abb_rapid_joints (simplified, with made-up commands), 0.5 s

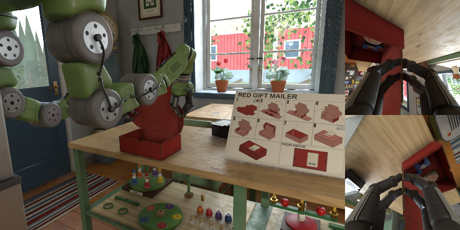R joints 1 10 78 29 61 -133 -91, 632 -161 182, 18 19 -96, -79 61 -3, 0, tips 18 -5 146, 18 8 146, -18 8 145, -18 -5 145. L joints 10 -5 59 60 78 -106 -115, 639 117 148, 44 -63 -64, 83 55 3, 0, tips 18 4 146, 18 -8 145, -18 -8 145, -18 5 145. Torso joints 715. Base. Camera -306 -697 403, 83 52 -21, 52 -85 -3
T_ROB_R: MoveAbsJ [1.4,10.0,78.4,28.6,61.1,-133.4,-90.5], v10, fine, tool0;
T_ROB_R: g_MoveTo 0.0;
T_ROB_R: Set_thumb [18.4,-4.6,145.7];
T_ROB_R: Set_index [18.4,7.6,145.6];
T_ROB_R: Set_middle [-18.4,7.8,145.5];
T_ROB_R: Set_ring [-18.4,-4.6,145.0];
T_ROB_L: MoveAbsJ [10.2,-4.6,58.6,60.1,78.1,-106.1,-115.1], v10, fine, tool0;
T_ROB_L: g_MoveTo 0.0;
T_ROB_L: Set_thumb [18.2,4.3,145.6];
T_ROB_L: Set_index [18.4,-7.9,145.2];
T_ROB_L: Set_middle [-18.4,-7.9,145.3];
T_ROB_L: Set_ring [-18.4,4.6,144.9];
Set_torso [714.8];
Set_base [0.0,0.0,0.0];

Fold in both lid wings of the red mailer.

T_ROB_R: MoveAbsJ [-4.2,-4.4,86.7,36.9,46.4,-123.1,-62.7], v150, fine, tool0;
T_ROB_R: Set_thumb [18.4,20.2,129.5];
T_ROB_R: Set_index [18.4,-28.9,120.4];
T_ROB_R: Set_middle [-18.4,-27.2,121.6];
T_ROB_R: Set_ring [-18.4,28.2,120.3];
T_ROB_L: MoveAbsJ [-4.5,-27.1,60.7,83.2,35.6,-74.6,-88.1], v200, fine, tool0;
T_ROB_L: Set_thumb [18.2,-21.1,128.8];
T_ROB_L: Set_index [18.4,27.2,121.9];
T_ROB_L: Set_middle [-18.4,26.2,122.4];
T_ROB_L: Set_ring [-18.4,-27.7,122.3];
Set_base [0.1,0.0,0.0];
